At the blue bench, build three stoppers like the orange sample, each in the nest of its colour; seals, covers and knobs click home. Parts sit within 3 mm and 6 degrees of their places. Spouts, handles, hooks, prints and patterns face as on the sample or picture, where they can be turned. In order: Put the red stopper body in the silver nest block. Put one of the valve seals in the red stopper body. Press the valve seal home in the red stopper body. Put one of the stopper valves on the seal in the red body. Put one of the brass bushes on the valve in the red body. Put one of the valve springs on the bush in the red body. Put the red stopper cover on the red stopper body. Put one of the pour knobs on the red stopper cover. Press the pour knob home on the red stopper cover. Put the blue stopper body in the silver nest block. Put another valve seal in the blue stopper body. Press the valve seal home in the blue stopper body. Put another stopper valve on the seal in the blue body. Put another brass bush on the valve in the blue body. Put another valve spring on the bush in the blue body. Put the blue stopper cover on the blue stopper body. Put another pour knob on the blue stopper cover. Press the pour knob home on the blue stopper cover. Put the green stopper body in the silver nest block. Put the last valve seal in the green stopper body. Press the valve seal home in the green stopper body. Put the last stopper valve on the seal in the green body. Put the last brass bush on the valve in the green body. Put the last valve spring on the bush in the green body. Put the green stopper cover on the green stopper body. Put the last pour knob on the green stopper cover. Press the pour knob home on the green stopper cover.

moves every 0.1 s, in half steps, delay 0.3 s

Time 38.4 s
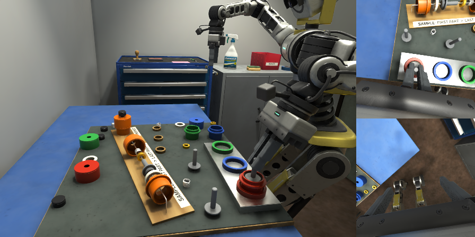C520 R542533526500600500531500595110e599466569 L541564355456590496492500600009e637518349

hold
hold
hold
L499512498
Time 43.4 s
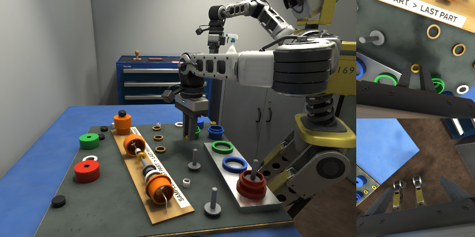C520 R542533526500600500531500595110e599466569 L511569405500600500454500589021e554511347

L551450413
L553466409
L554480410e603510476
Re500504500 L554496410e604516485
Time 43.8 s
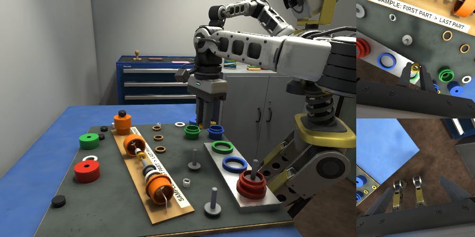C520 R542533526500600500531500595110e599466569 L521555389499600500454500589021e572509338

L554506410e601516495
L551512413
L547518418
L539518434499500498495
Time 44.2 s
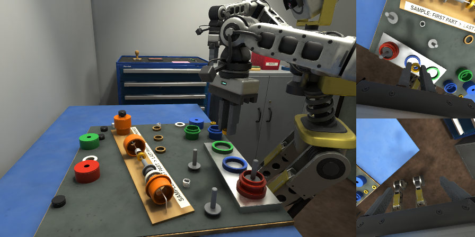C520 R542533526500600500531500595110e599467569 L533553370500600500454500589021e595512335

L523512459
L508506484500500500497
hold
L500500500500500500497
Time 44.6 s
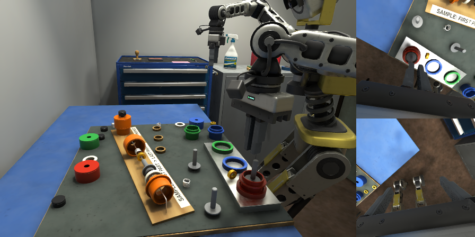C520 R542533526500600500531500595110e599467569 L541556356500600500454500589010e610512337

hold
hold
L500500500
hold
